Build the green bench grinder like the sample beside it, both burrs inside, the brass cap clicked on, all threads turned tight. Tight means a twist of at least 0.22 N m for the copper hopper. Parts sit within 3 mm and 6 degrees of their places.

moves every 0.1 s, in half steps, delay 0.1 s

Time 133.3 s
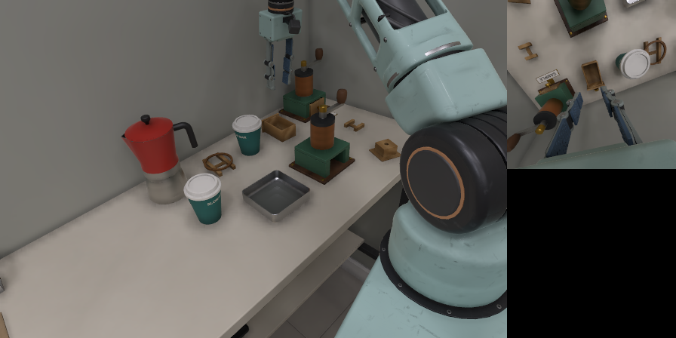C537 R508599486492599509419499442044e530514396

R459582538
R481568521
R495550509504500501500
R501526502
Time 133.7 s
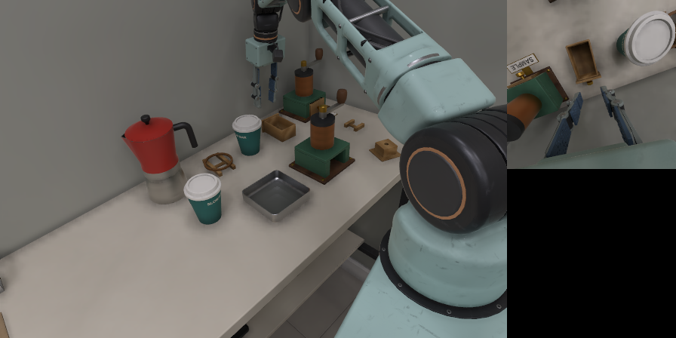C537 R501615493491599512419500441044e527526401

R500508500
hold
hold
hold
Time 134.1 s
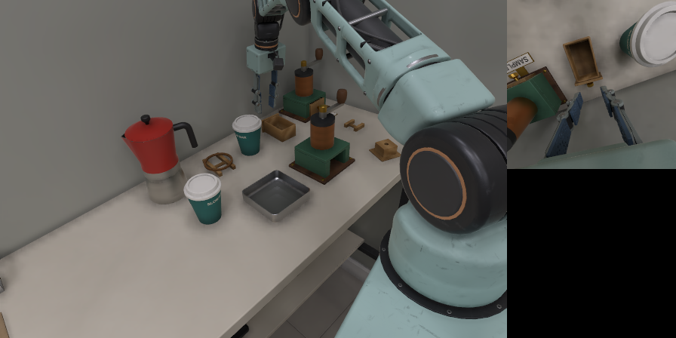C537 R501617493491599513419500441044e527526401

R499516502
R498532501
R498544499
R501546498
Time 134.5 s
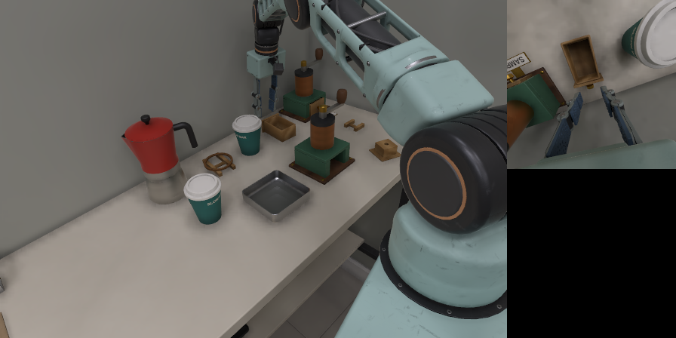C537 R501623493491599513419500441044e527529402

R500538500
R500526500
R500512500
hold
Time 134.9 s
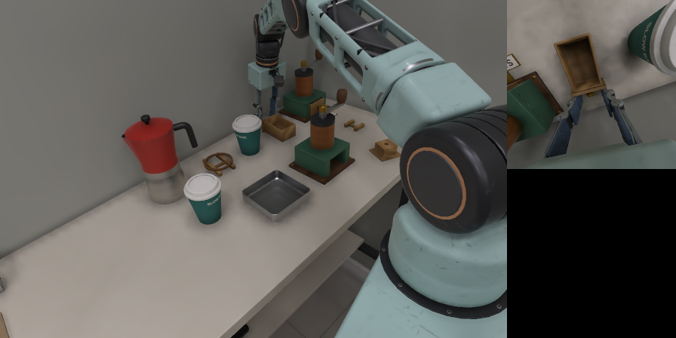C537 R501629493491599513419500441044e527531403

R500500500
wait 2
R500500500500500500460
R500500500500500500460
R500500500500500500460
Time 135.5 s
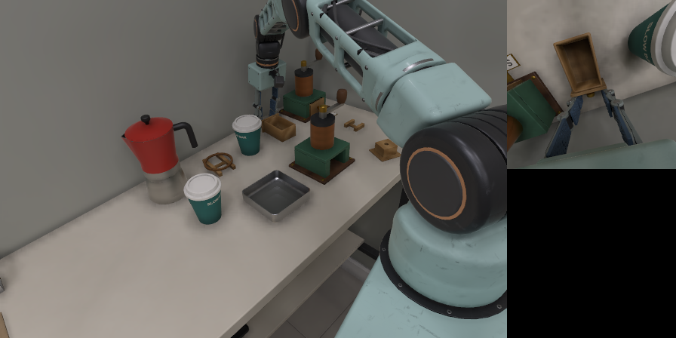C537 R501629493491599513419500441036e527531403

R500500500500500500463
hold
hold
R500484500
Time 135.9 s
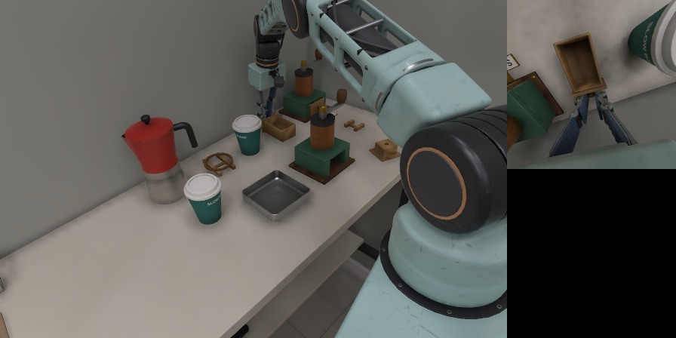C537 R501629493491599513419500441016e527531403

R500460500
R507432492500504500500
R515416477498512499500
R523408465498522499500
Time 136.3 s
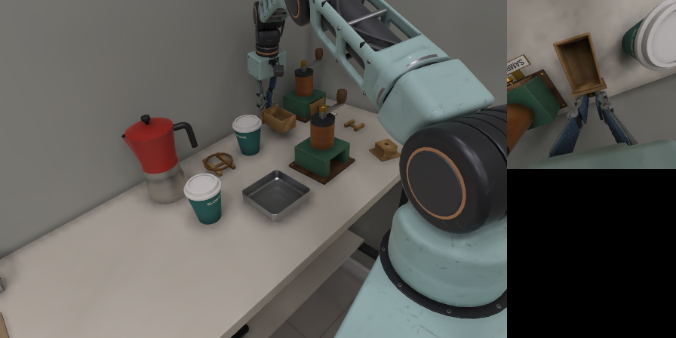C537 R502616491491599513417500445016e527521399

R531412453498530499500
R538420445498540499500
R543428440498550499500e489418434
R545436434498560499500
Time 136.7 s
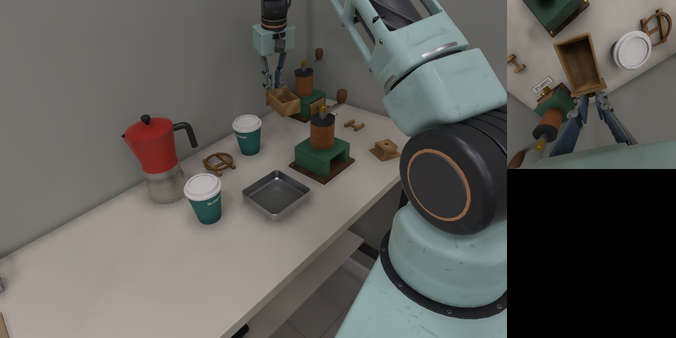C537 R510598479495599516404499472016e527501386

R549442429499568498500
R554446426497572497500
R557452423496572499500
R557460421496572499500
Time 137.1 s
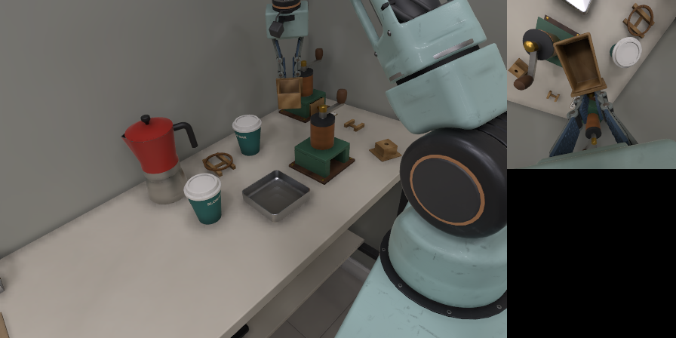C537 R522586464503599516403499523016e525487370

R559466417498574499500
R561472416498574499500
R561478416496574499500
R561486416497574497500
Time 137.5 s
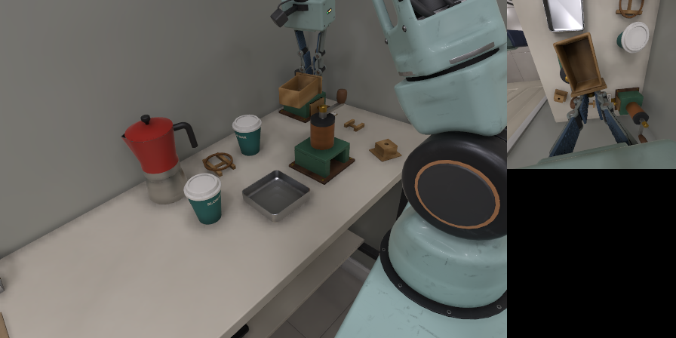C537 R535579446510599512429499571016e528478356

R562492414497574497500
R564500413498574499500
R563508417498572499500
R560520418496572499500
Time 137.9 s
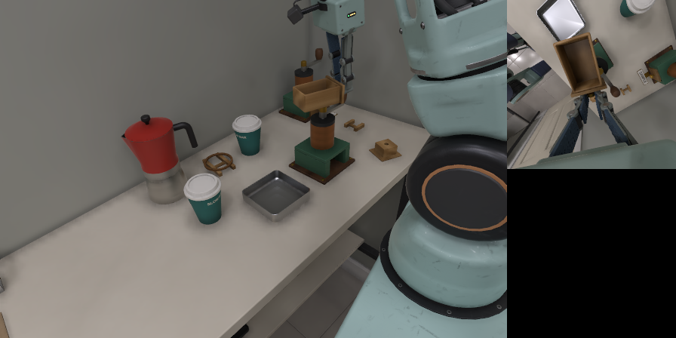C537 R549579427515599504477499597016e532472345

R558530419496574499500
R557542423499572498500
R553554428499570498500
R543568440498566499500
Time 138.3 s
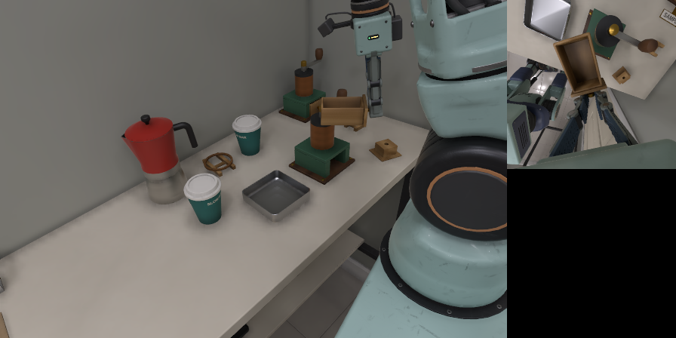C537 R562588410515599495531500595016e534471342

R533582452500560500500
R525590466501550498500
R512596481500540500500
R501592496500530500500
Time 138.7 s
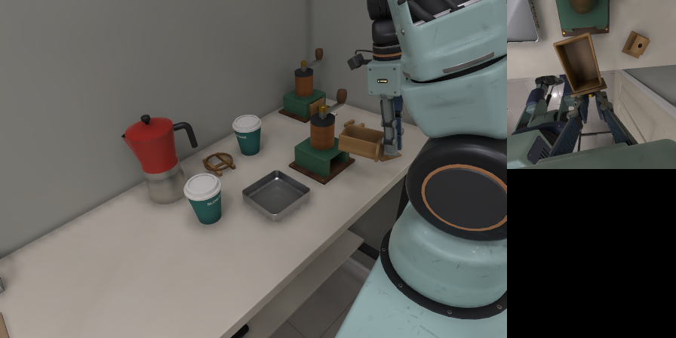C537 R567608402512599489566500575016e527478356

R494582506500522500500
R491568508502512501500
R494552506502504501500
R498534501
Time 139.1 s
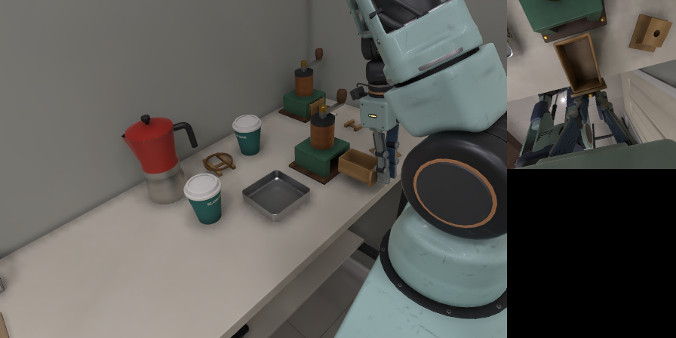C537 R566624403511599488574500568016e523487369

hold
hold
R500498500
hold
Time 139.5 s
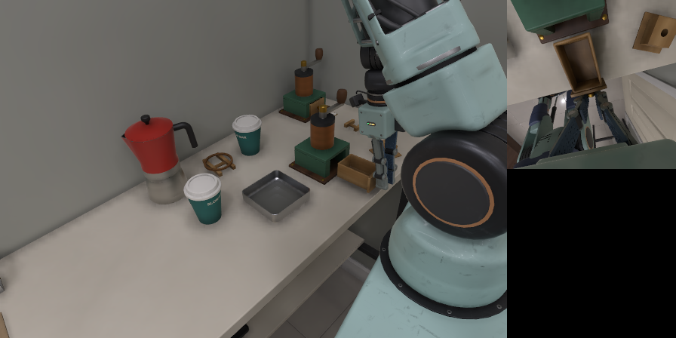C537 R566626403511599488574500568016e523488370

hold
R499498504
R496496507500502500500
R493498510
R493502510
R491504510
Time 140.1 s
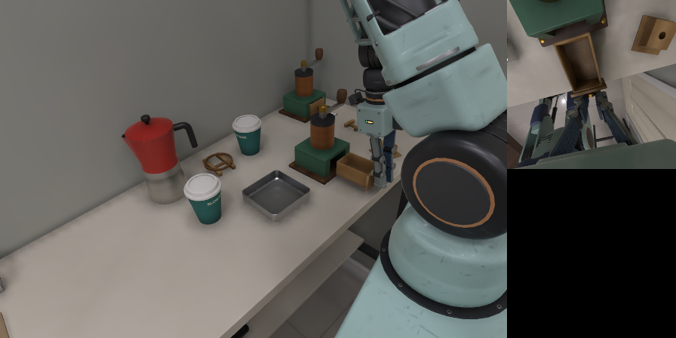C537 R565625405511599488574500567016e522489371

R488504511
R484502518
R481500521502500501500
R481500521507500504500
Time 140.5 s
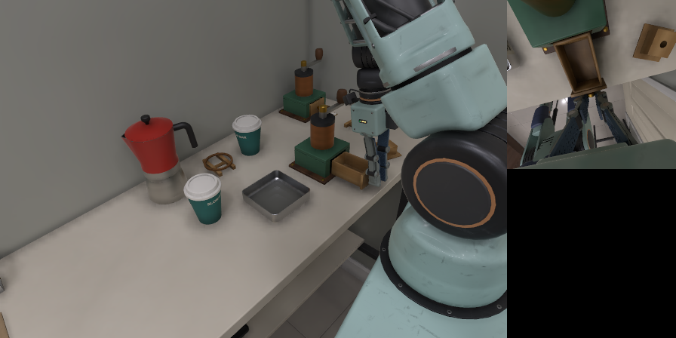C537 R562626408511599488574500567016e520490371

R482500519512500510500
R483500520515500513500
R481500521515500513500
R479500521513500512500
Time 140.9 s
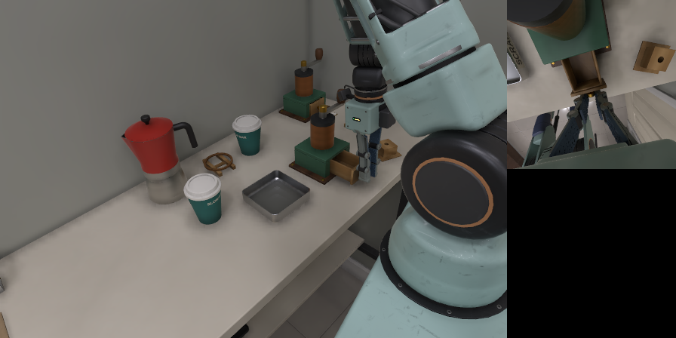C537 R558626413504600496574500567016e526487370

R478498523511500512500
R477498527
R475498528
R473500527499500498500
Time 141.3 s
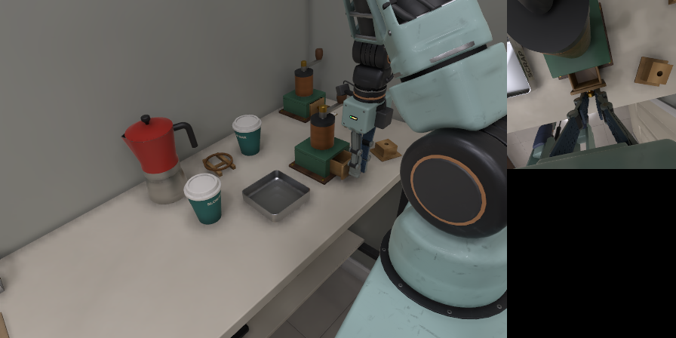C537 R553626418497600502574500567016e527487371

R478500523497500495500
R485500516
R490500512500500500500
R496500507
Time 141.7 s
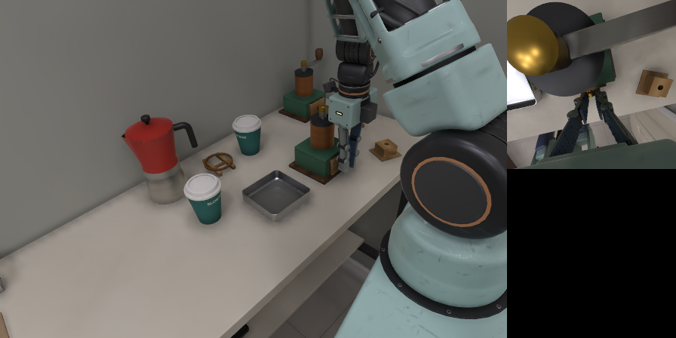C537 R548626422500600501574500567016e523489372

hold
hold
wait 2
R500500500
hold
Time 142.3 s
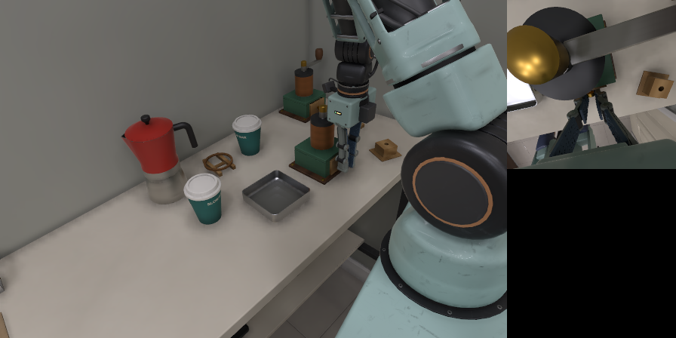C537 R548626422500600501574500567016e523489372

R500500500500500500500
hold
R499500502500500500524
hold
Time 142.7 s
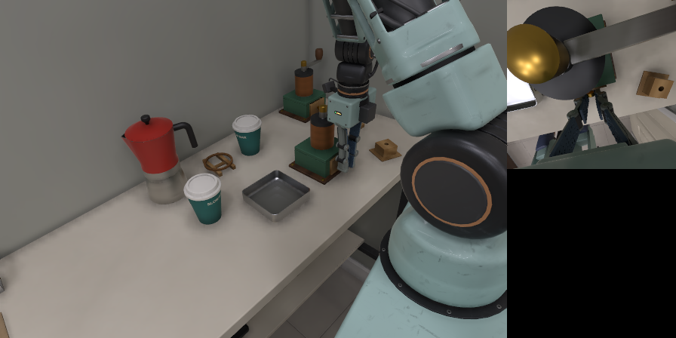C537 R548626422500600501574500567017e523489372

hold
hold
hold
hold
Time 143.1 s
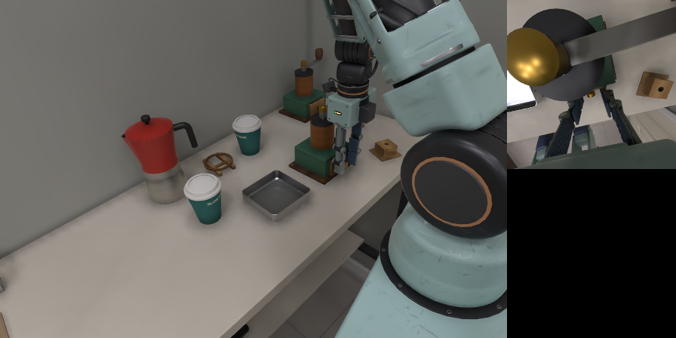C537 R548626423500600501574500567040e523489372

R500494500
R498480501
R497464503
R499448502
R500436500
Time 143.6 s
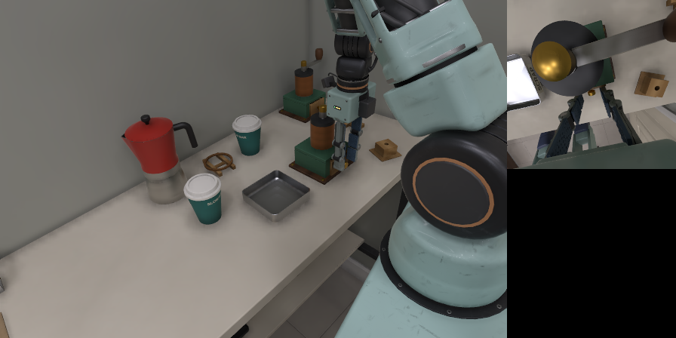C537 R548621423500600501574500567040e523486367

R500432500
R500440500
R500454500
R500468500
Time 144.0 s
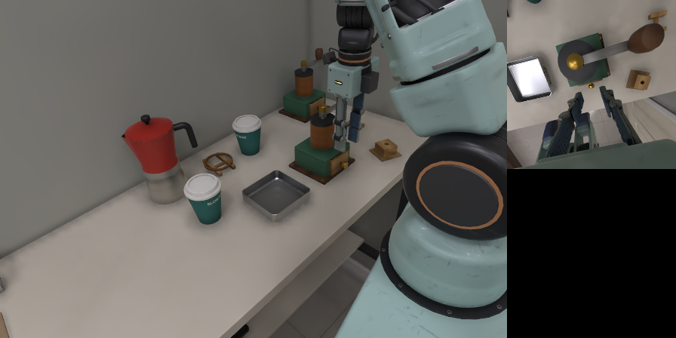C537 R548607423499600501574500567040e525480359

R499484502
hold
hold
hold
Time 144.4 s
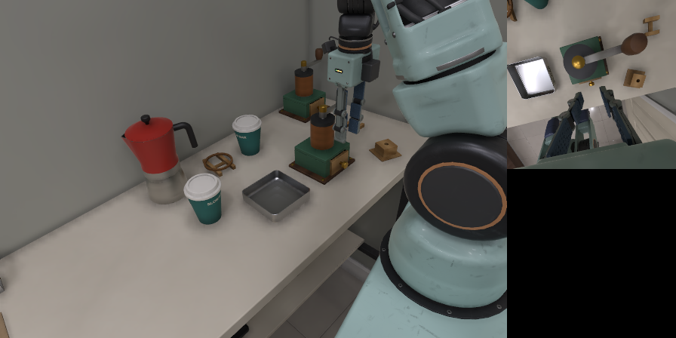C537 R548604423500600501574500567040e525479358

hold
hold
hold
hold
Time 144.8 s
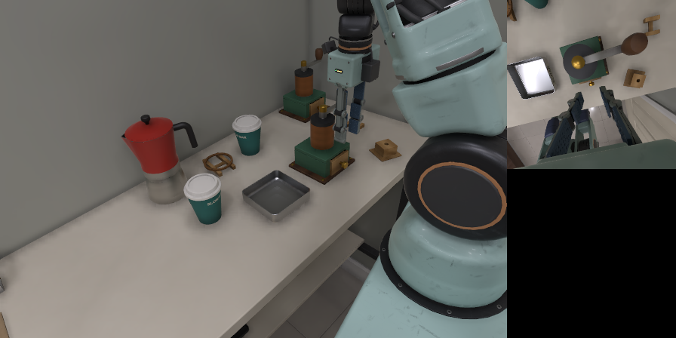C537 R548604423500600501574500567040e525480358

hold
hold
hold
hold
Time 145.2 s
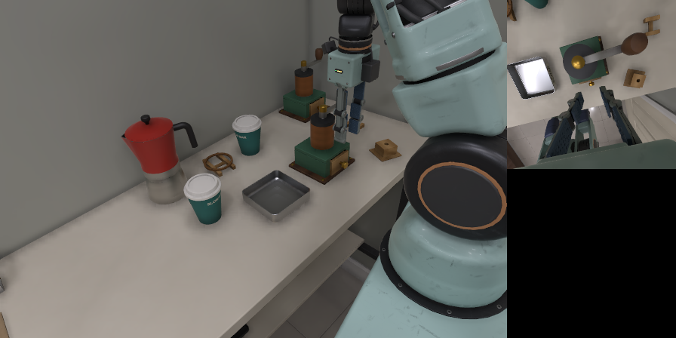C537 R548604423500600501574500567040e525480358

done
